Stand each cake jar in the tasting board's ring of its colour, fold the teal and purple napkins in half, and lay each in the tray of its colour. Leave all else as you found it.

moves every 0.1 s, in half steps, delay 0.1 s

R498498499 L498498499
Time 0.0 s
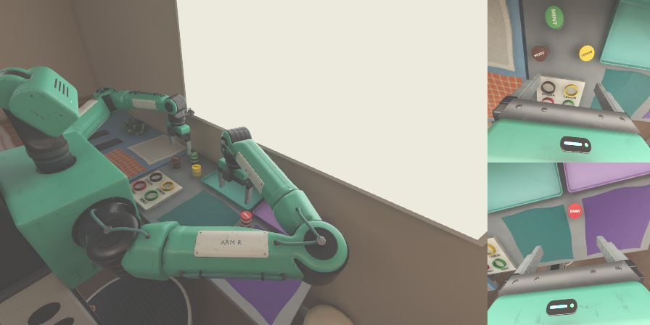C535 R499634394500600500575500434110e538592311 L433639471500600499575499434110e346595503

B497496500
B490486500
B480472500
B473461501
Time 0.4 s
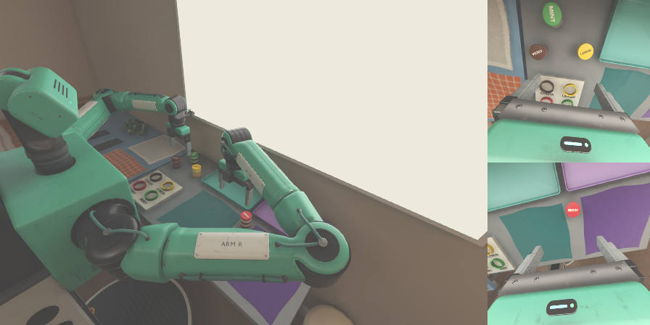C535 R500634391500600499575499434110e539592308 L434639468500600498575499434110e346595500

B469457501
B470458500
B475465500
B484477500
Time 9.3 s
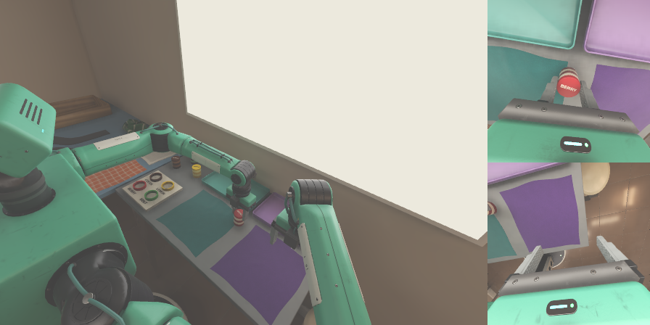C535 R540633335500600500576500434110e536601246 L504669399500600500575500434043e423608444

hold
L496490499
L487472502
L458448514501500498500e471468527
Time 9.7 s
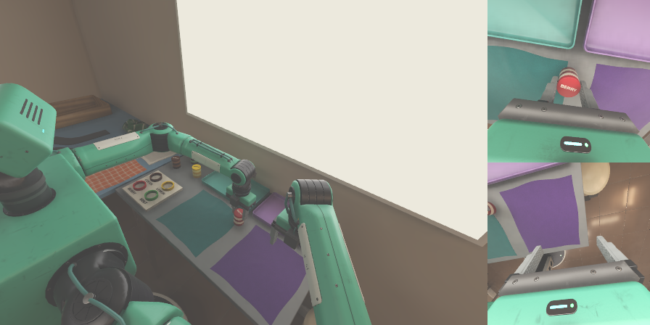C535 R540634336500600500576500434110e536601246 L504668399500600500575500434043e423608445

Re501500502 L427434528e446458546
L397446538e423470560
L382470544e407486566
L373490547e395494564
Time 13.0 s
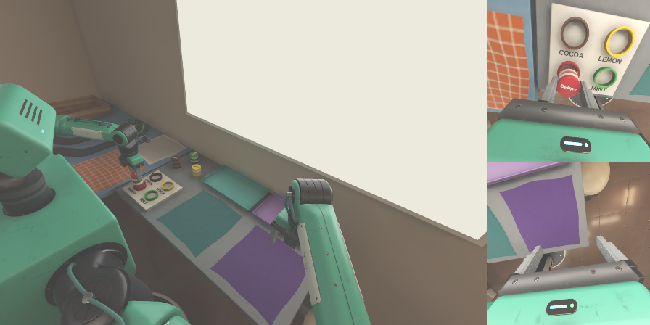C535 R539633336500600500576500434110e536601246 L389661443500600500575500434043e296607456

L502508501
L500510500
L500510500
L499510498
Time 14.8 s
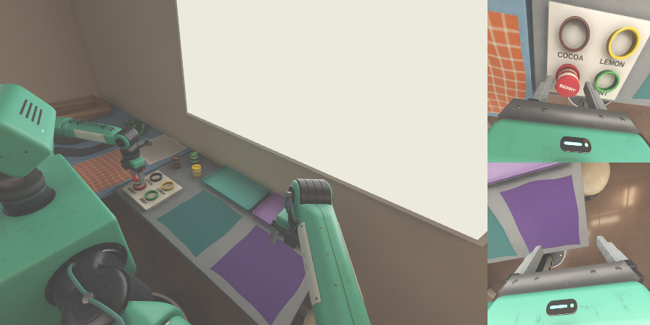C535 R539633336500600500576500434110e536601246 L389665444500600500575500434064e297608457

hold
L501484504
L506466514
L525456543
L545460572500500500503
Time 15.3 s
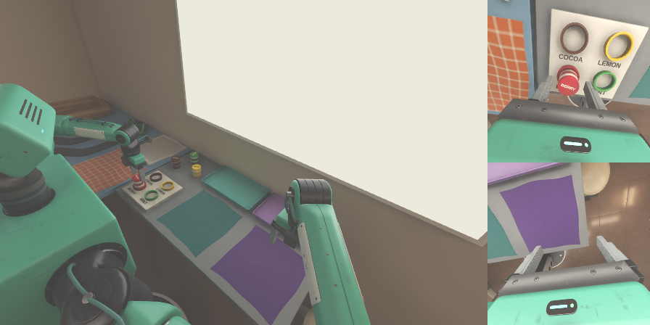C535 R539633336500600500576500434110e536601246 L390661446500600500575500434064e297607457

L560472598
L566486606500500500504e567490535
L567496610
L565500610
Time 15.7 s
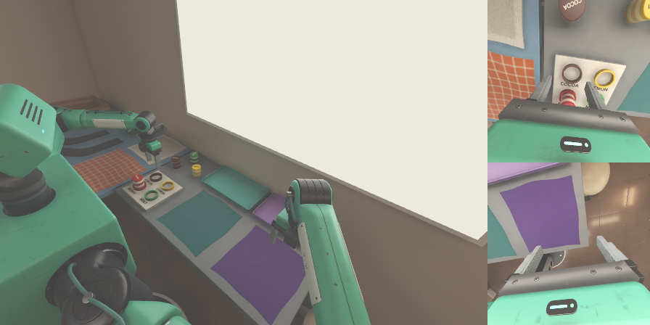C535 R540633336500600500576500434110e536601246 L404656467500600499575499434068e308605463

L562506607
L556512597
L540516569e554500516
L523518541
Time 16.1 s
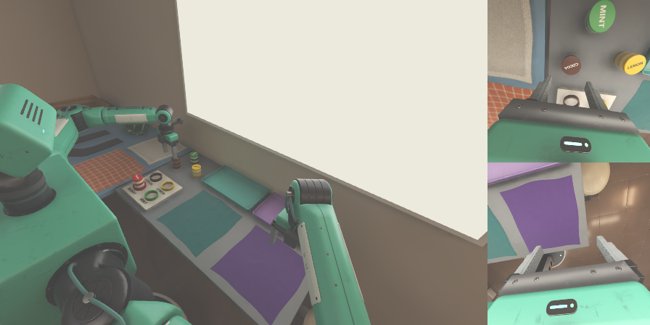C535 R540633336500600500576500434110e536601246 L417657488500600499575499434068e323606469

L509512517
hold
hold
hold
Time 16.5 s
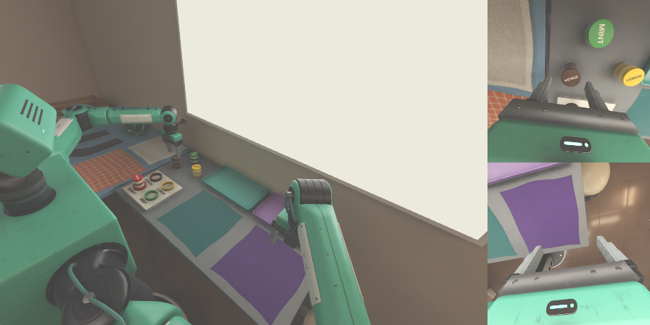C535 R539633336500600500576500434110e536602246 L419659491500600500575500434068e327606470

L498508499
L501520498
L503536497
L505546497500500500472
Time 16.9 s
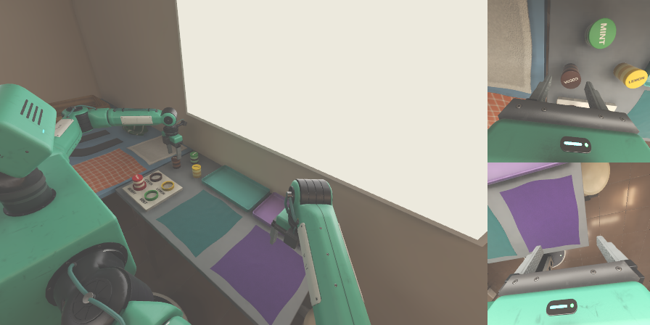C535 R539633336500600500576500434110e536602246 L419664491500600500575500434068e328607470

L504540499
L502526499
L501512498
L500512500500500500494
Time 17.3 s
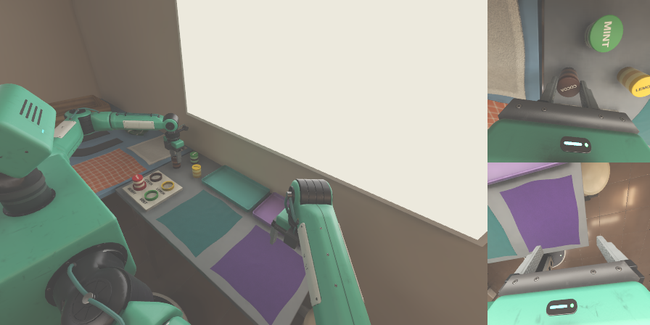C535 R539633335500600500576500434110e536601246 L420669491500600500575500434043e329609471

hold
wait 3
L499496498
L494478492
L482450469
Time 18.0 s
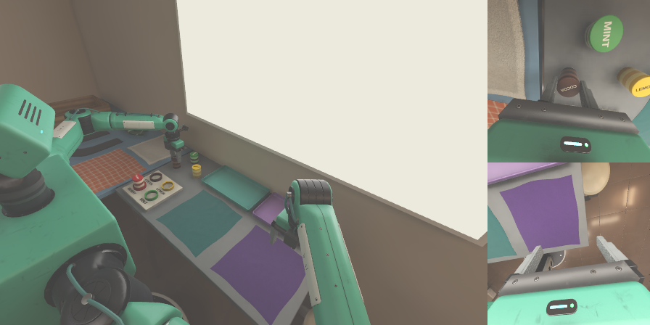C535 R539633336500600500576500434110e536602246 L420669491500600500575500434043e329609471

L467432442e466472490
L454444417
L445470400
L443494397
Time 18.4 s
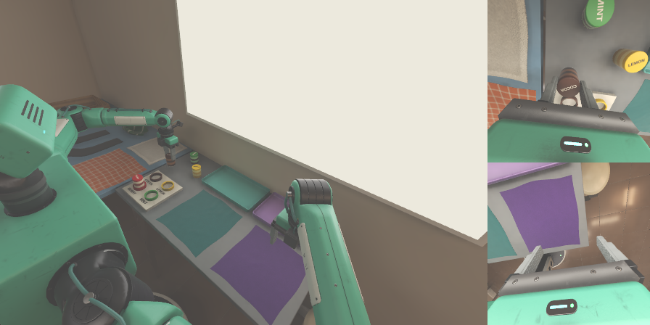C535 R539633335500600500576500434110e536602246 L415658480500600501575500434043e321605469

L447506405
L461514430
L477516459
L491512483
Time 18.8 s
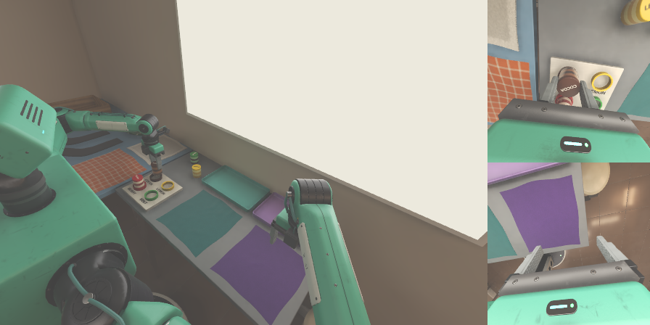C535 R539633336500600500576500434110e536602246 L404659462500600501575500434043e311606464

hold
L498500499
hold
hold
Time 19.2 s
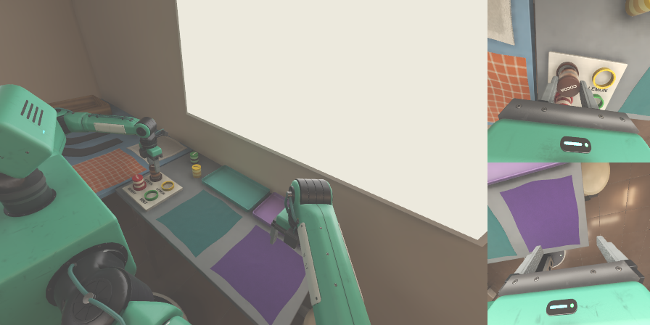C535 R539633336500600500576500434110e536602246 L403661460500600500575500434043e310607464

hold
L498500499
L497502503
L496506505
L498508501e500496500
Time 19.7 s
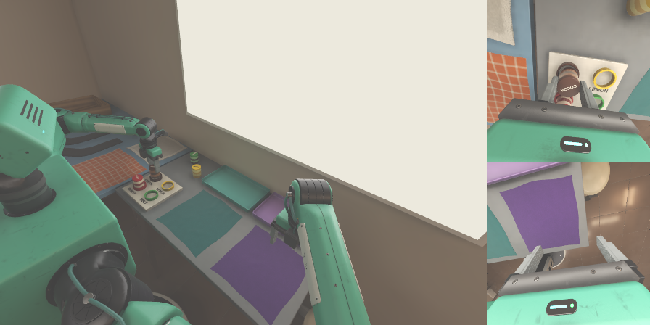C535 R539633336500600500576500434110e536602246 L403661460500600500575500434043e309607464

L498510499
L498510499
L498510499
L498508499
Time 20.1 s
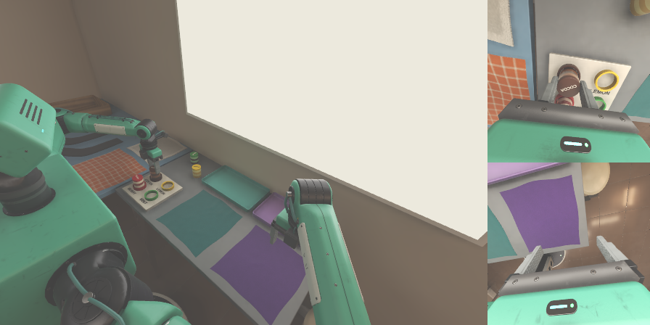C535 R539633336500600500576500434110e536601246 L403664461500600500575500434043e309607464

L499510498
L499510498
L498498499
hold
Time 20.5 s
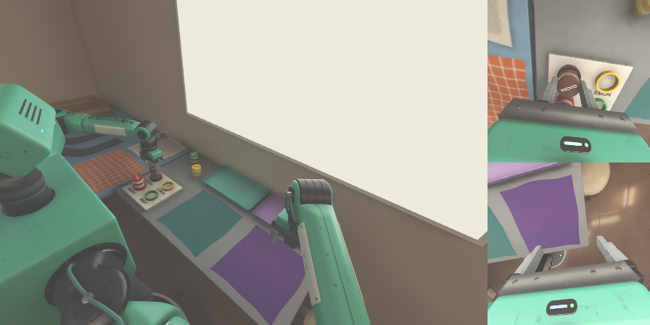C535 R539633335500600500576500434110e536601246 L403665461500600500575500434043e309608464

hold
L499498498
hold
hold
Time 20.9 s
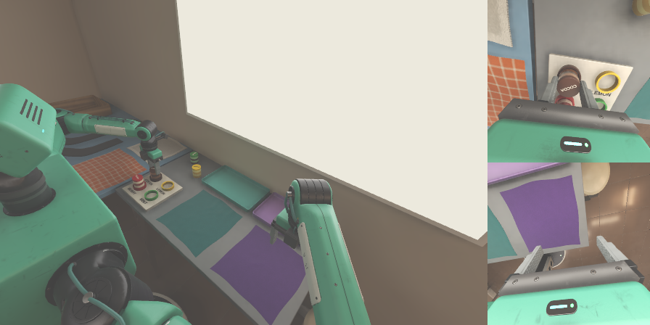C535 R539633336500600500576500434110e536601246 L403665461500600500575500434043e309608464

L499498498500500500521
hold
hold
hold
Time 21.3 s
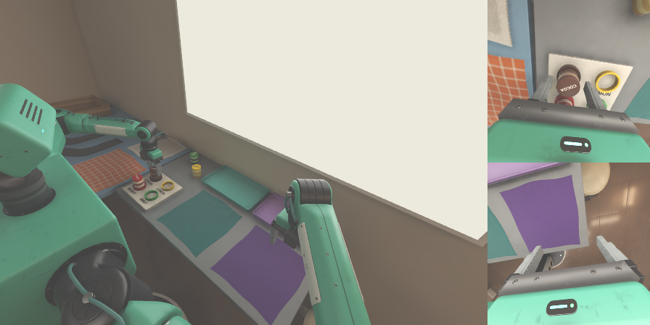C535 R539633336500600500576500434110e536601246 L403665461500600500575500434064e309608464

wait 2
L503484503
L510468514501500498500
L536458540503500497500
L561458567506500494503
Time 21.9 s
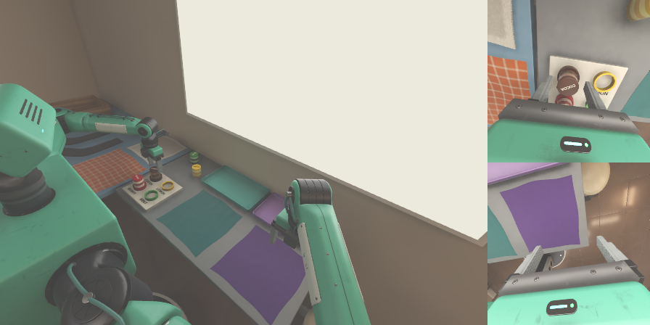C535 R539633336500600500576500434110e536601246 L404661463501600500575500434064e310607464

L578472586509500492500
L584488595511500493500e580492526
L589496598511500493500e582494525
L589498598511500493500e583498521
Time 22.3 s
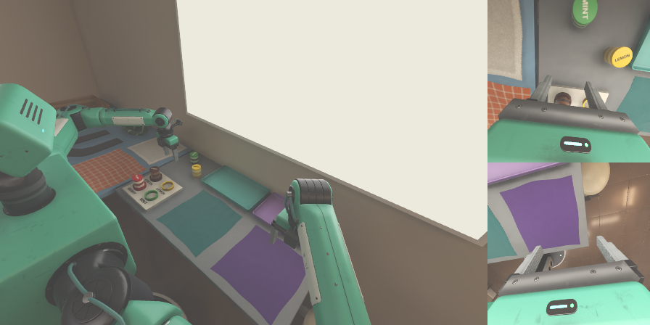C535 R540633336500600500576500434110e536601246 L422656481505600506575500434067e323605469

L584504596509500492500e581502516
L576510588509500492503e576508513
L556514563508500494500e558510507
L531518537e536510505
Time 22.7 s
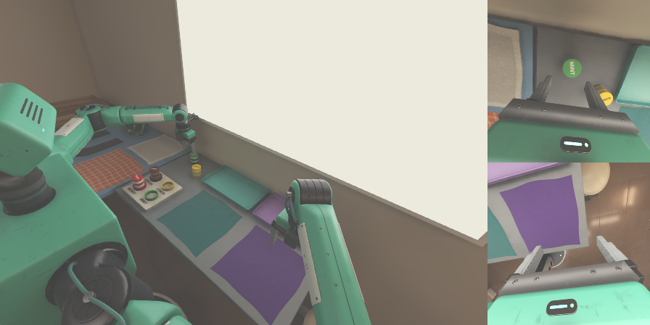C535 R540633336500600500576500434110e536601245 L439657500510599511575499434070e340605473

L512512516505500497500e516508501
Le508498500
L498500499
hold
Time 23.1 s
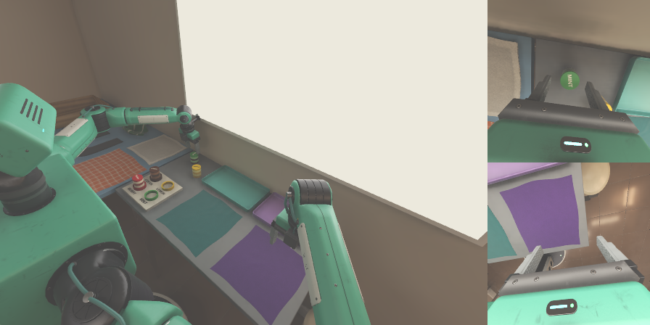C535 R539634336500600500576500434110e536601245 L442659503511598513575500434070e344606473

hold
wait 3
L499508498
L499520498
L501536496
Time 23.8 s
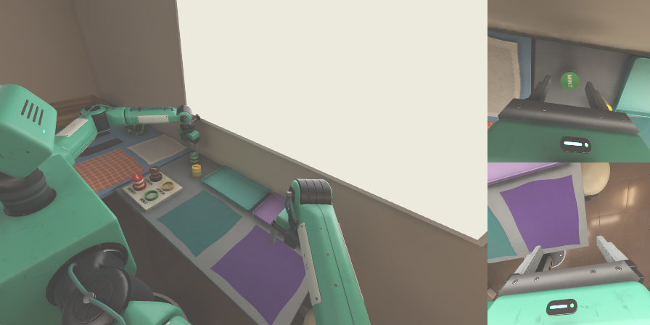C535 R539633336500600500576500434110e536602246 L442660503512598513575500434070e344606473

L502544494500500500470
L502542494
L499528496
L499514498
